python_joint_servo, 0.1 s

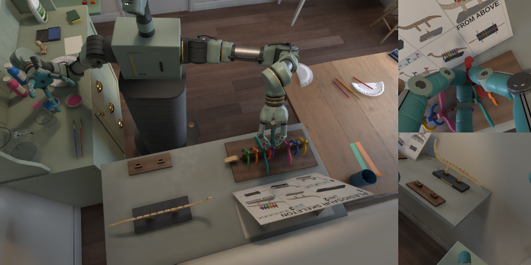R joints -19 40 78 136 -81 91 -128, 266 -361 260, 74 67 -7, 65 -74 -18, 142, tips 0 -82 147, 71 41 147, -71 41 147. L joints 124 77 -92 110 -132 106 -82, 493 468 290, 62 11 -78, 18 -98 0, 2, tips 0 14 146, 5 -3 145, -7 -4 144. Torso joints 376. Base. Camera 796 158 1017, -43 6 -90, 3 100 5
right.servo_j([-0.338, 0.691, 1.369, 2.379, -1.416, 1.588, -2.229])
right.gripper.move(0.142)
right.move_thumb(0.000, -0.082, 0.147)
right.move_index(0.071, 0.041, 0.147)
right.move_middle(-0.071, 0.041, 0.147)
left.servo_j([2.158, 1.349, -1.608, 1.922, -2.309, 1.849, -1.431])
left.gripper.move(0.002)
left.move_thumb(0.000, 0.014, 0.146)
left.move_index(0.005, -0.003, 0.145)
left.move_middle(-0.007, -0.004, 0.144)
torso.move(0.376)
base.move(0.000, 0.000, 0.000)

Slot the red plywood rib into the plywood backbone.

right.servo_j([-0.338, 0.691, 1.370, 2.379, -1.415, 1.588, -2.229])
left.servo_j([2.111, 1.209, -1.603, 1.937, -2.331, 1.834, -1.265])
left.gripper.move(0.000)
left.move_thumb(0.000, 0.004, 0.141)
left.move_index(-0.004, 0.004, 0.139)
left.move_middle(0.001, 0.001, 0.139)
